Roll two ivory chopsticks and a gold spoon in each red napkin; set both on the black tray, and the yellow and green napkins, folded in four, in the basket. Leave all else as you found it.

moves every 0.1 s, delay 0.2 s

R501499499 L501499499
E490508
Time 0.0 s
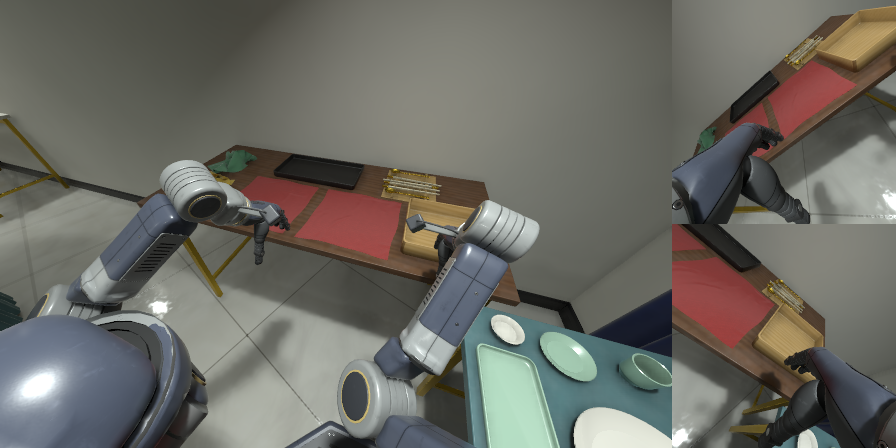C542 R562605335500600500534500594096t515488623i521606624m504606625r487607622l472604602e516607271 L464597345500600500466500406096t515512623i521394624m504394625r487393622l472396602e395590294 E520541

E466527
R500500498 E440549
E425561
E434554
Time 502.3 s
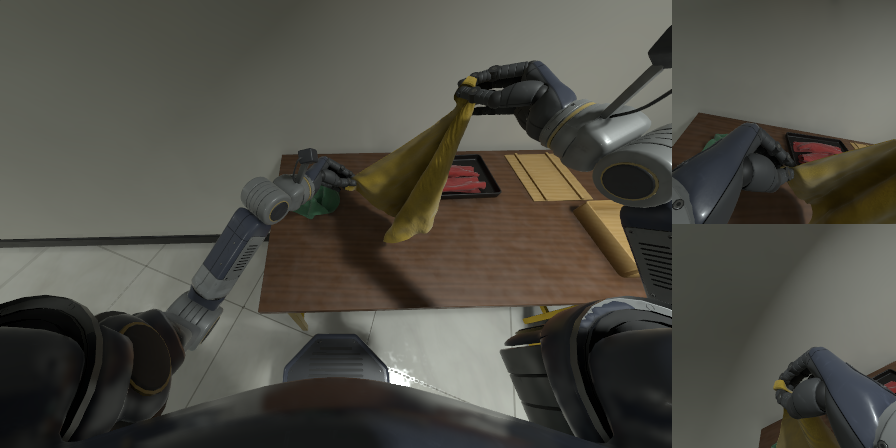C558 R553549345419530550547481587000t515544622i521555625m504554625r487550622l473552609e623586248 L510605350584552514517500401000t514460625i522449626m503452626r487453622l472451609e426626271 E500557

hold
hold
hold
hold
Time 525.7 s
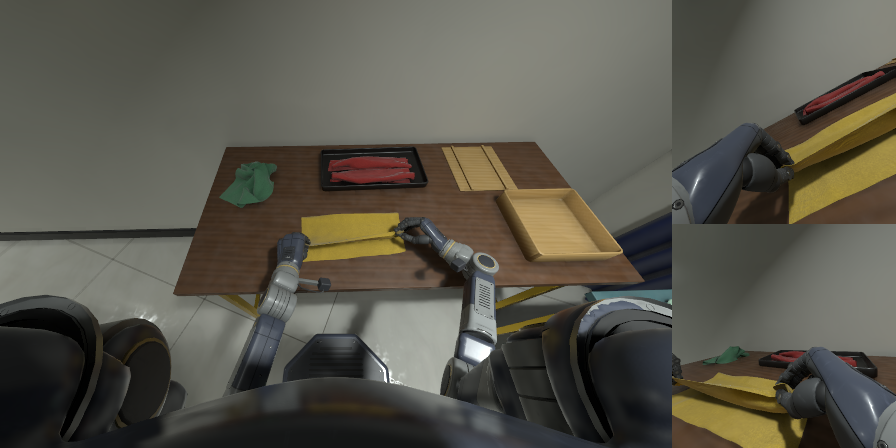C558 R551655342419553524491448585000t515544622i521555625m504554625r487550622l473552609e564633241 L478657332515584553509552415000t515460625i522450626m503452626r487453622l472451609e454623207 E500557

Le480503505
R501500498501501499500 L499501498501500500500e488501502
R501501496 L499502496501499501500
R502503493501500500500 L498505493501499502500
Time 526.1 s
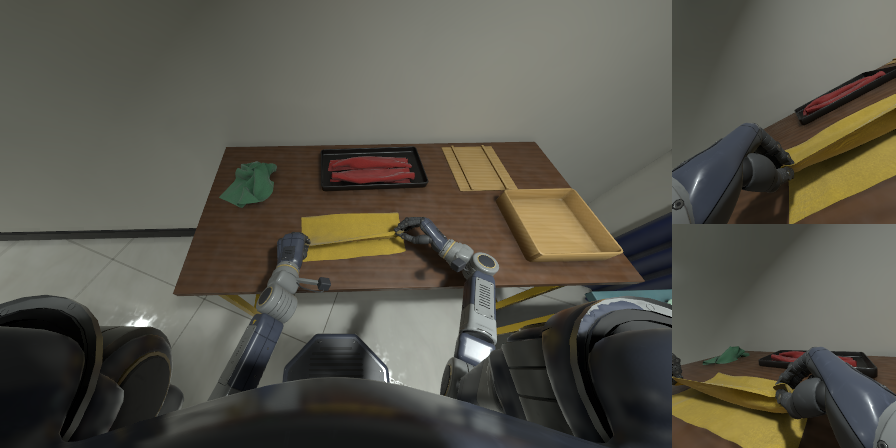C558 R551655342419553524491448585000t515544622i521555625m504554625r487550622l473552609e564633241 L478657332515584553509552415000t515460625i522450626m503452626r487453622l472451609e446624209 E500557

R502505491502500501500 L498507491502499502500e509494490
R502506489502500500500e486501502 L498509490502498502500e512493488
R502506488502500500500e484501502 L499510489502499502500e517492488
R501506489502500500500e487501502 L499509490502499502500
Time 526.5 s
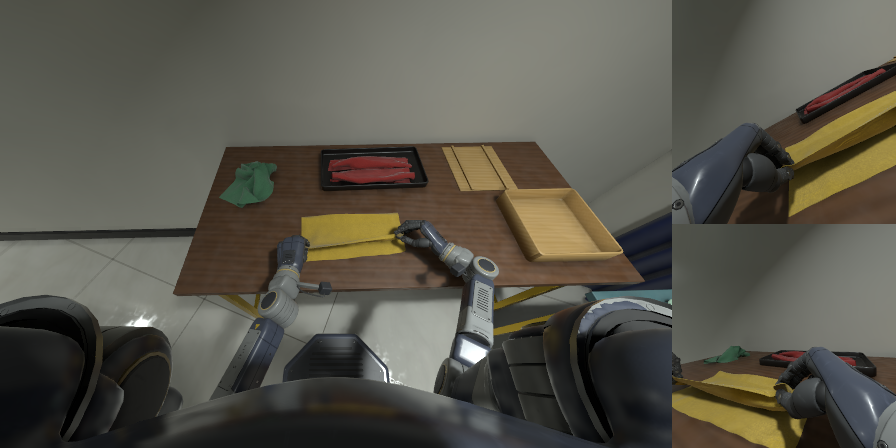C558 R551657340419552525491446584000t515544622i521555625m504554625r487550622l473552609e560633241 L477659330512583555509554416000t515460625i522450626m503452626r487453622l472451609e447623207 E500557

R502505490 L499508491
R502504491 L499506493e500497496
R503503492 L499504495
R503502493500500500500 L498502497
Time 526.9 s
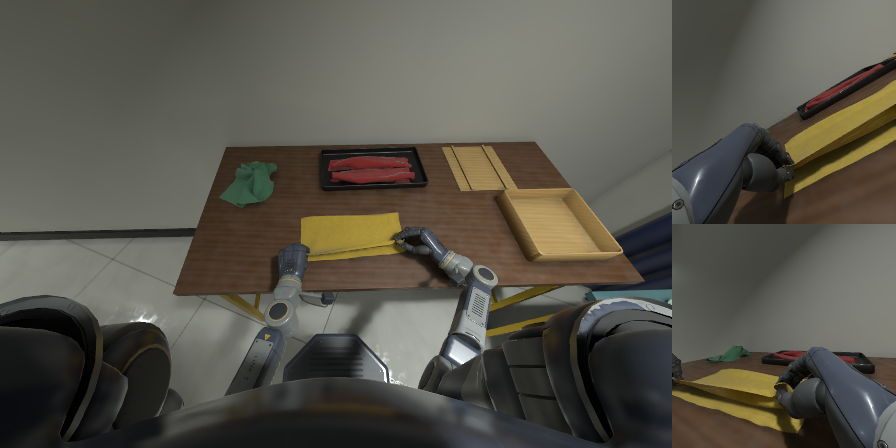C558 R551659335419552527491444582000t515544622i521555625m504554625r487550622l473552609e554634242 L477662327509582557509556418000t515460625i522450626m503452626r487453622l472451609e451620203 E500557

R504501495 L498502497
R504500497
R503500498t501508497
hold
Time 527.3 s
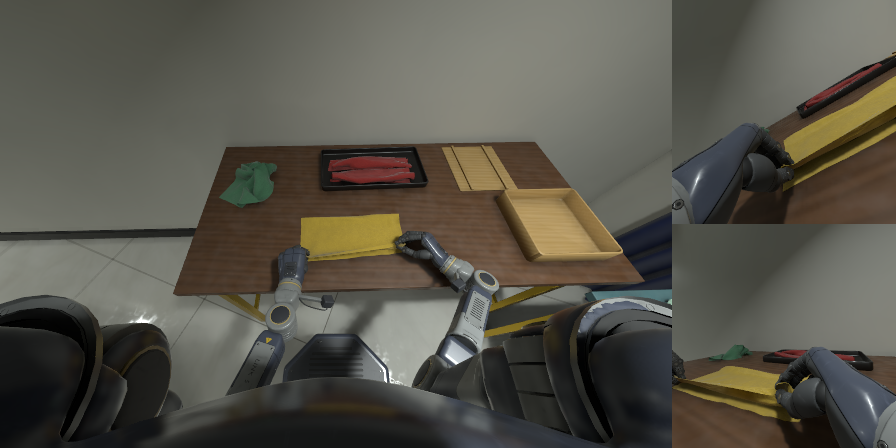C558 R552661333419551527491444582000t515544622i521555625m504554625r487550622l473552609e552634242 L477664325510582557509557418000t515460625i522450626m503452626r487453622l472451609e450620202 E500557

hold
R502499499
R502499498t501505498i500495498m500499499r500501500l500502500 L498499498t501487495i499507497m501503498r500499500l500498501
R503498497t501496500i500501499m500503499r500507500l499506500 L498498497t501498498i499497499m501494499r500492500l499492501
R503498497t500491502i500503500m500504500r500508500l500507500 L498497497t500499499i499498500m501495500r500493500l500494500
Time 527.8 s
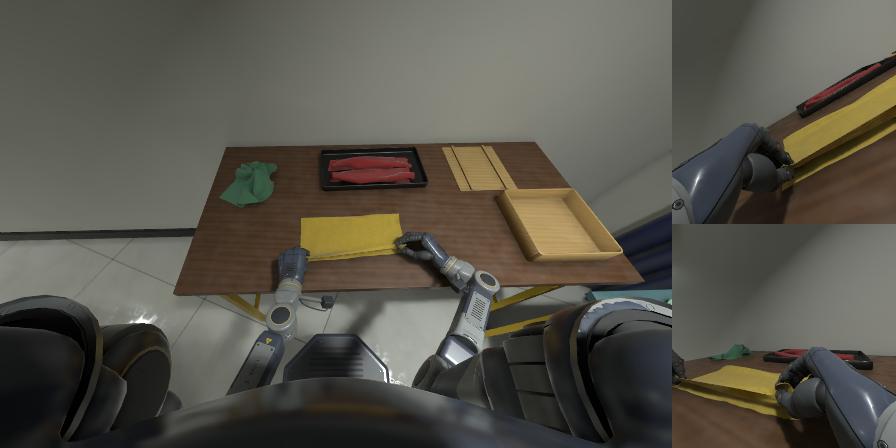C558 R552661332419552526491444582000t515544622i521555625m504554625r487550622l473552609e552634242 L477664325510582557509556418000t515460625i522450626m503452626r487453622l472451609e450620202 E500557

Rt500485502i500509500m500510501r501508499l500509500 L499498497t500510500i499489500m500487500r501491500l500487500
R500499497t500490502i500506501m500505501r500506500l500507500 L499498496t500506500i500494500m500493500r500495500l500495500
R500499496t500491500i500508500m500507500r500509500l500508500 L499497497t500512500i500488500m500489500r500489500l500493500
R500499497t500497500i500503500m500503500r500506500 L500497497t500503500i500497500m500497500r500495500l501496500
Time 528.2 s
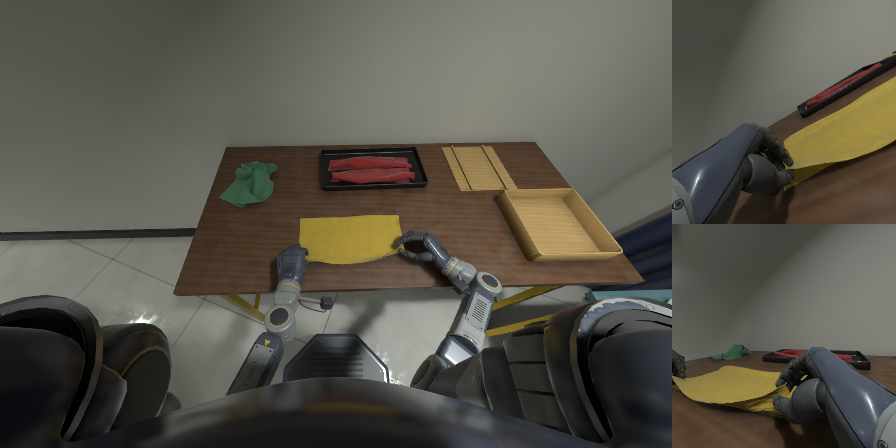C558 R553661332419552527491444582009t515536624i521559625m504560625r488558621l473560609e551634242 L476663324509582557509556418002t515461624i521445626m504445625r488445622l472443609e450619201 E500557

R501499498t500496500i500504500m500505500r500506500l500506500 Lt500506500i500494500m500495500r500493500l501492500
R501499498 L500499498i500497500m500497500r500496500
Ri500502500
hold
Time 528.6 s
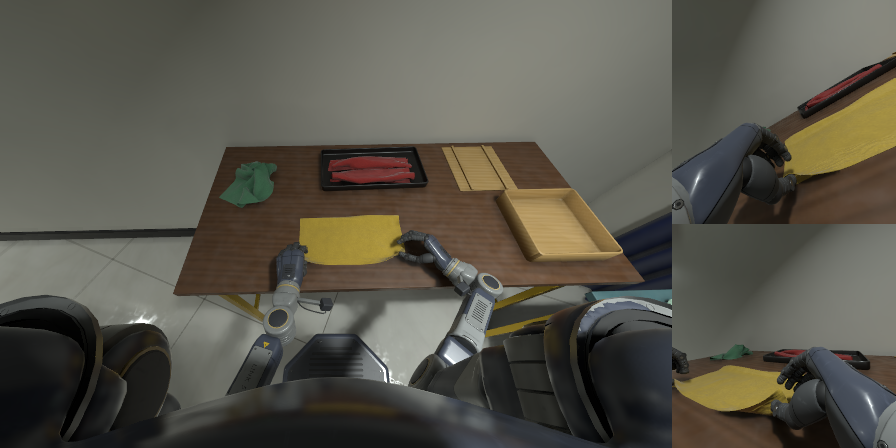C558 R553660331419552527491444582025t515527624i521566625m504567625r488567621l473569609e550634242 L476662323509582557509556418021t515471624i521435625m504435625r488435622l473433610e450618200 E500557

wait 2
R500499497 L499500497m500499500r500499500l500499500
R501499495t500499500i500501500r500501500l500501500 L498500495t500502500i500498500m500498500r500498500l500498500
R502499492 L498499493
R503500489t500498500i500501500m500501500r500501500l500501500 L497498492t500503500i500498500m500498500r500498500l500498500
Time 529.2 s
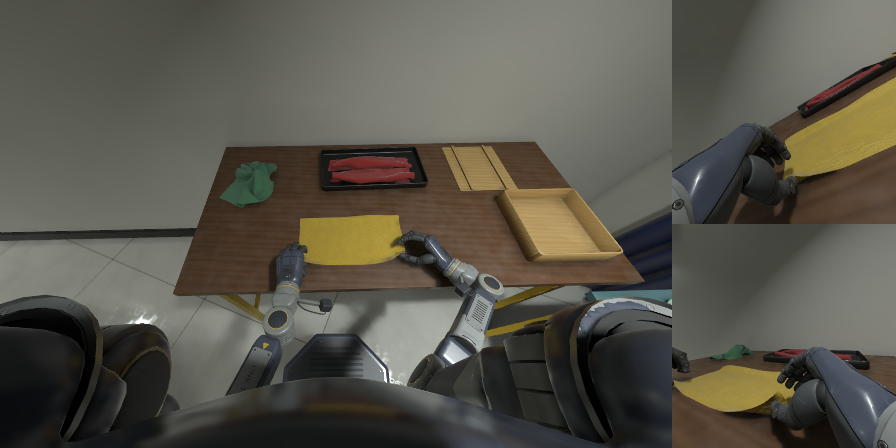C558 R554660330419552527491444582027t515526624i521568625m504568625r487569622l473570609e550634242 L476662323509582557509556418025t515473624i521433626m504433625r488432622l473430609e450618200 E500557

R504500488i500501500 L496498492
R504500488i500501500m500501500r500501500l500501500 L496498492i500498500m500498500r500498500l500498500
R504500489t500499500i500501500 L496498493499501500500
R504499491t500499500i500501500m500501500r500501500l500502500 L494495496498501500500t501502500r500498500l500498500
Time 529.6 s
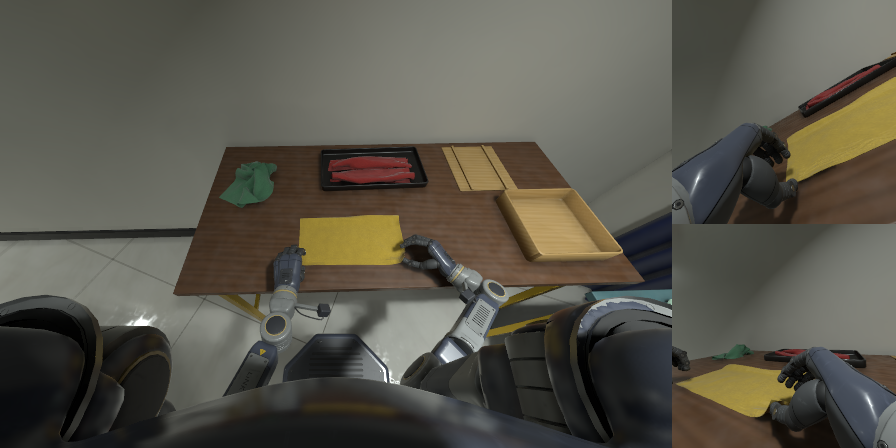C558 R555660326419552527491444582030t515524624i521569625m504569625r487570622l473571609e547633243 L475662320509582557509556418030t514476624i521431626m504430625r488430622l473428609e447616198 E500557

R505497493499500499500i500501500e500500498 L492490497498500500500i500499500m500499500r500499500e485498499
R506495495498501498500t500498500i500501500m500502500r500501500e498500497 L495489497496502500500i500499500m500499500r500499500e454503509
R505492496497502497500i500501500r500501500e495500499 L496490498494503499500t500501500m500499500e458504512
R504490497496503496500i500502500r500502500l500501500e492499500 L496490499494503499500t500501500i500498500m500498500r500499500l500498500e475502509
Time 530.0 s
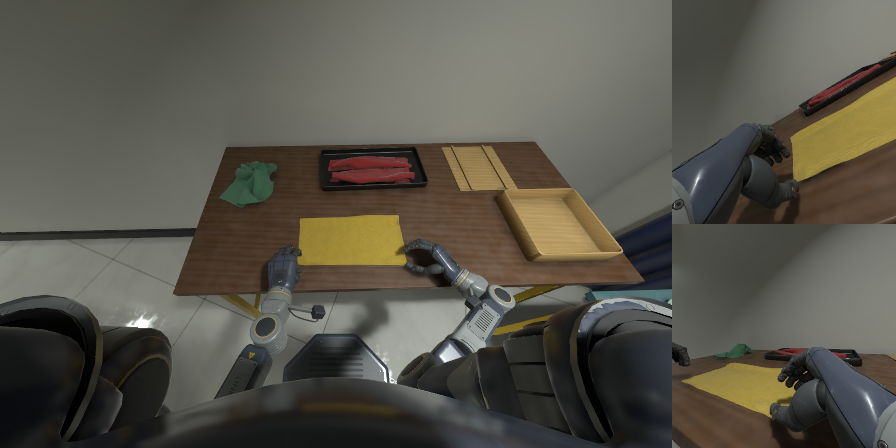C558 R557660322419553527491445583032t515524624i521570625m504570625r487571622l473573609e545633243 L472659318510583555508554416034t515478624i521429626m504429625r487428622l473426609e445614196 E500557

R503489498495503495500 L497489500494504500500t500501500r500499500e478501510
R503488498495502494500t500498500i500502500m500502500r500502500l500502500 L499488501495505501500t500502500i500498500m500498500r500498500l500498500e474502514
R501487501496500493500 L499487503495507501500e470503519
R500487504496499493500t500498500i500502500m500502500r500502500l500502500 L498487504494508500500t500502500i500498500m500498500r500498500l500498500
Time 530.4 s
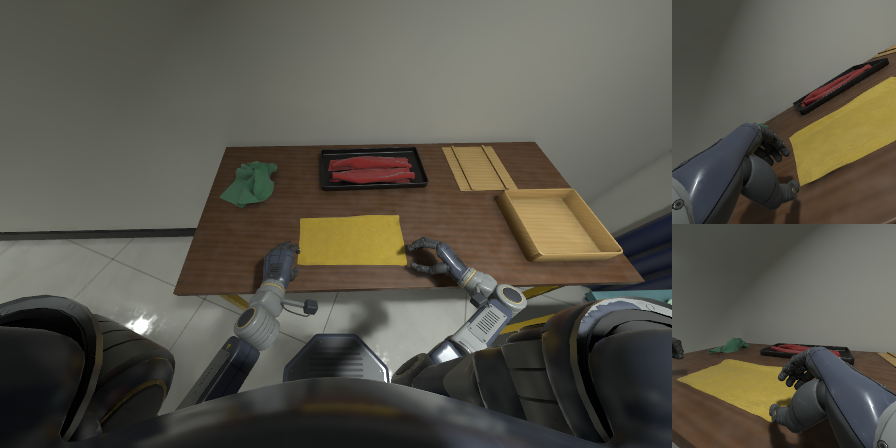C558 R560656321424560526491451587035t515522624i521572625m504572625r487573622l473574609e542633243 L471655318513588546503546411037t515479624i521427626m504427625r487427622l472424610e430616200 E500557

R499486507496499491500 L498486505494509500500t500502500
R498484510496498489500t501498500i500502500m500502500r500502500l500502500 L499485506494510501500t500502500i500498500m500498500r500498500l500498500
R498483512496497488500 L500485506494510501500
R499483514496497488500t500497500i500502500m501502500r500502500l500503500 L500486506494510501500t500502500i500499500r500498500l500498500
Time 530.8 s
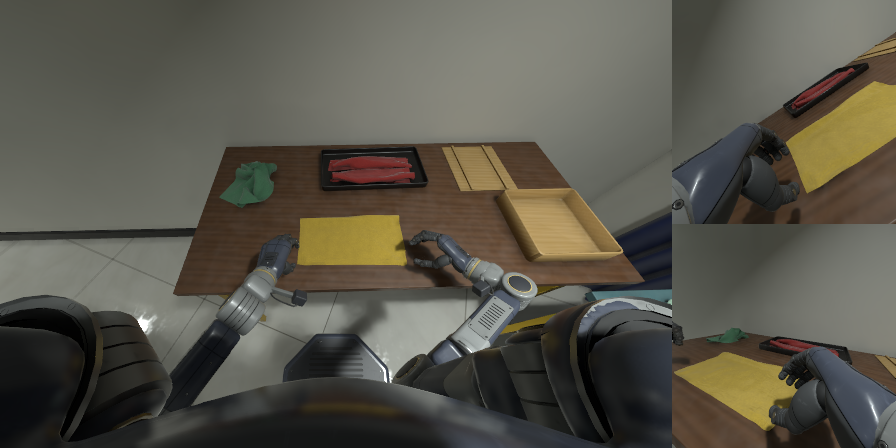C558 R560650323432570521484458589039t514520624i521574626m503574625r487575622l473576609e543633242 L470649319518591536491538408041t515481624i521425626m504425625r487425622l472422610e417616209 E500557

R499484514496497489500 L499487506494510501500i500499500m500499500
R499485514496497489500t500498500i500502500m500502500r500502500 L499488506495509500500t500502500i500499500m500499500
R499487513497497490500 L499489505496508500500m500499500r500499500
R499488511498498491500t500499500l499501500 L500491504497506501500
